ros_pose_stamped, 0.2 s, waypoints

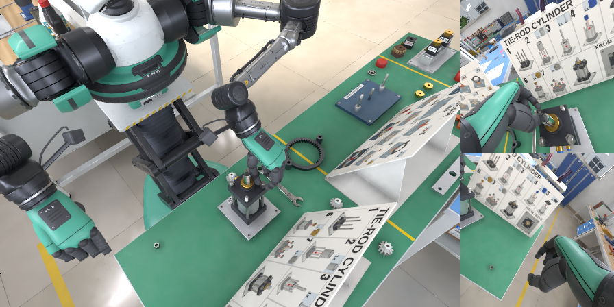R 415 -320 214, -2 0 -100, 100 8 -2, 21, tips 15 21 124, 15 72 125, 6 43 74, -10 40 66, -21 39 59. L 516 27 153, 5 -14 -99, -96 -28 0, 3, tips 16 -35 124, 16 -60 125, 7 -44 74, -10 -40 66, -22 -39 59. Base. Camera 756 -223 733, -50 34 -80, 65 76 -8
right_pose: {position: {x: 0.4155, y: -0.3201, z: 0.2137}, orientation: {x: -0.678, y: -0.735, z: 0.006, w: 0.007}}
right_gripper: {position: 0.0214}
right_thumb: {thumb_x: 0.0146, thumb_y: 0.0213, thumb_z: 0.1242}
right_index: {index_x: 0.0152, index_y: 0.0722, index_z: 0.1252}
right_middle: {middle_x: 0.0063, middle_y: 0.0432, middle_z: 0.0744}
right_ring: {ring_x: -0.0096, ring_y: 0.0401, ring_z: 0.0658}
right_little: {little_x: -0.0213, little_y: 0.0391, little_z: 0.0594}
left_pose: {position: {x: 0.5157, y: 0.0272, z: 0.1535}, orientation: {x: 0.798, y: -0.598, z: 0.060, w: 0.042}}
left_gripper: {position: 0.0025}
left_thumb: {thumb_x: 0.0156, thumb_y: -0.0347, thumb_z: 0.1242}
left_index: {index_x: 0.0156, index_y: -0.0605, index_z: 0.1248}
left_middle: {middle_x: 0.0067, middle_y: -0.0439, middle_z: 0.0738}
left_ring: {ring_x: -0.0099, ring_y: -0.0402, ring_z: 0.0657}
left_little: {little_x: -0.0216, little_y: -0.0393, little_z: 0.0591}
base: {forward: 0.0000, left: 0.0000, turn_left: 0.000}

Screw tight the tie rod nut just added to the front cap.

right_pose: {position: {x: 0.4154, y: -0.3199, z: 0.2141}, orientation: {x: -0.678, y: -0.735, z: 0.006, w: 0.007}}
right_thumb: {thumb_x: 0.0148, thumb_y: 0.0215, thumb_z: 0.1242}
right_index: {index_x: 0.0151, index_y: 0.0722, index_z: 0.1251}
right_middle: {middle_x: 0.0060, middle_y: 0.0433, middle_z: 0.0740}
right_ring: {ring_x: -0.0096, ring_y: 0.0401, ring_z: 0.0656}
right_little: {little_x: -0.0212, little_y: 0.0392, little_z: 0.0594}
left_pose: {position: {x: 0.5173, y: 0.0271, z: 0.1532}, orientation: {x: 0.688, y: -0.722, z: 0.050, w: 0.050}}
left_gripper: {position: 0.0000}
left_thumb: {thumb_x: 0.0159, thumb_y: -0.0403, thumb_z: 0.1225}
left_index: {index_x: 0.0163, index_y: -0.0555, index_z: 0.1233}
left_middle: {middle_x: 0.0066, middle_y: -0.0439, middle_z: 0.0712}
left_ring: {ring_x: -0.0099, ring_y: -0.0402, ring_z: 0.0631}
left_little: {little_x: -0.0205, little_y: -0.0393, little_z: 0.0566}
base: {forward: 0.0000, left: 0.0001, turn_left: 0.000}
